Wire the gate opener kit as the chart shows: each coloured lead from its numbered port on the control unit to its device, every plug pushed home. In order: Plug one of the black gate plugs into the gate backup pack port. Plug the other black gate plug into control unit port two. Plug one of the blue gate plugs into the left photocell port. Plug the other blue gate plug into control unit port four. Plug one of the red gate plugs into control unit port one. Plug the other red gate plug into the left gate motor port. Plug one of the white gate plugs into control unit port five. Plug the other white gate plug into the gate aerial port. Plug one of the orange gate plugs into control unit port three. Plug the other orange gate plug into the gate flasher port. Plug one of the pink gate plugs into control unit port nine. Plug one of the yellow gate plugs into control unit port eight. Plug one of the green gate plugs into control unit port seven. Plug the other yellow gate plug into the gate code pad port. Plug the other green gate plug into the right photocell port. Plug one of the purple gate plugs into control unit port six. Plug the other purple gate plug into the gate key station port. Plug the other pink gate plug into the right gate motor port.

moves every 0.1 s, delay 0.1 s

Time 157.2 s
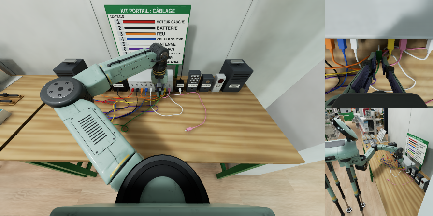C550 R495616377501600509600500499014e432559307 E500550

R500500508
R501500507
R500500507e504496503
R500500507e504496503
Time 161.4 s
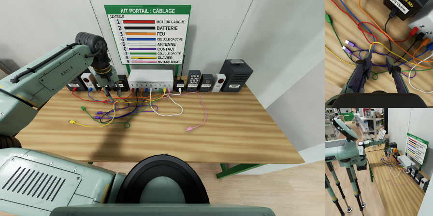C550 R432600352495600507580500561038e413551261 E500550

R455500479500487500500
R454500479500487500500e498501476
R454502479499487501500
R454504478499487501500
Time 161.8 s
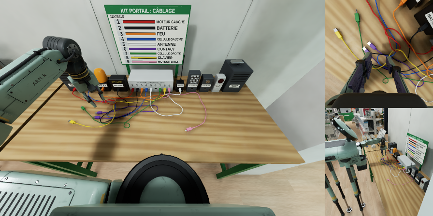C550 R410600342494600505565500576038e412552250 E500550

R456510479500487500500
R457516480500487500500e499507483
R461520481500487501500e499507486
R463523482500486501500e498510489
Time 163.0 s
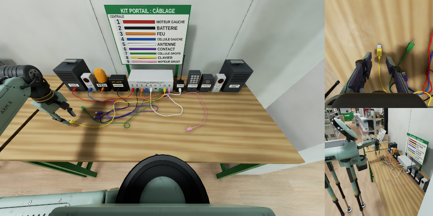C550 R381614328492600503530500595038e410560240 E500550

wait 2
R500507500500500500485
R501515501
R500519501
R500517501
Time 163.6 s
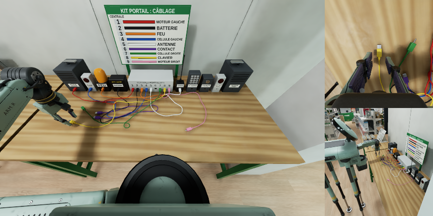C550 R381619328492600502530500595025e410563240 E500550

R500511500500499500500
R500506500500499500477
R500504500
hold
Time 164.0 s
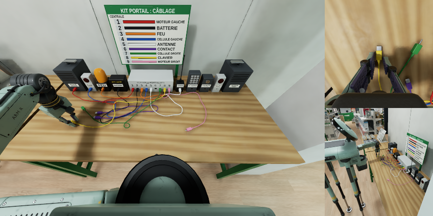C550 R381622328492600502529500596017e409565240 E500550

hold
hold
hold
R501493500e501493501
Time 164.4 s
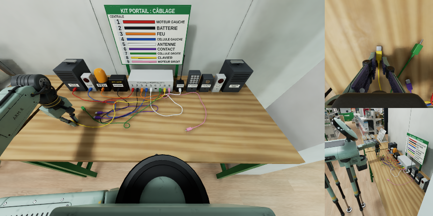C550 R381623328492600502529500596014e409565240 E500550

R502483500500501500500e502488501
R507470502500503500500e503484501
R515464504500506500500e504482501
R526465507500509500500e504482502
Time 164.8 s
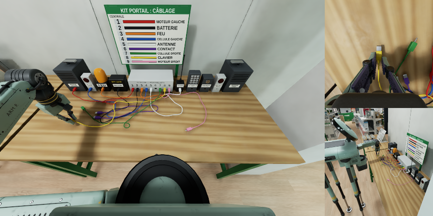C550 R383614329492600503532500595014e411558240 E500550

R536469509500512500500e504484503
R543475511500513500500e503487505
R547483511499512500500e502490507
R548491512500512499500e501493509
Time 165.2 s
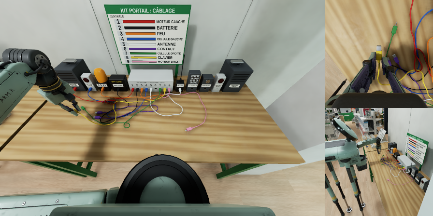C550 R402601333492600504550501587014e412552241 E500550

R549496513500512499500e500497511
R549499513500512499500e500498513
R549500513500512499500e501496517
R550500512500513499500e501497518
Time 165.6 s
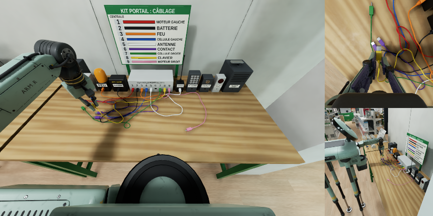C550 R421600338493600505563500577014e413550247 E500550

R549500512500512499500e501498521
R550500513500512499500e502497524
R550500512500512500500e503496526
R551500512500513500500e504496529
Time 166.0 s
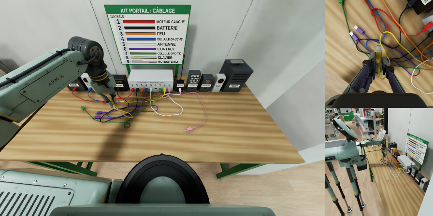C550 R445599344494600507578500563014e414549257 E500550

R550500513500513499500e506496531
R550500513500513499500e507497533
R550500513500512499500e509497534
R550500512500512499500e512496536
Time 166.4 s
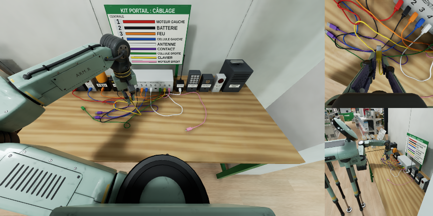C550 R464600348495600507587501549014e417547271 E500550

R550501512500512500500e514496537
R549500512501512500500e515500538
R550500513501513499500e515513543
R549502513500512499500e518515544
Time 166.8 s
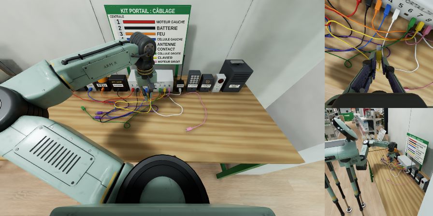C550 R488600354497600508595500530014e423548289 E500550

R549505512500512499500e522507540
R546507512500512500500
R543509511501512500500
R536509509501512499500
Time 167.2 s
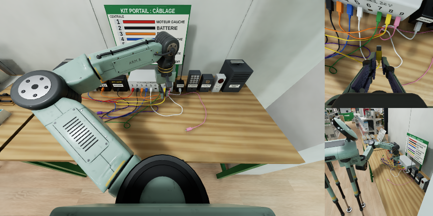C550 R506602359498600508599501515014e434550305 E500550

R528508507500511499500
R519506504500508499500e511502512
R512504503501505500500
R505502501501503500500
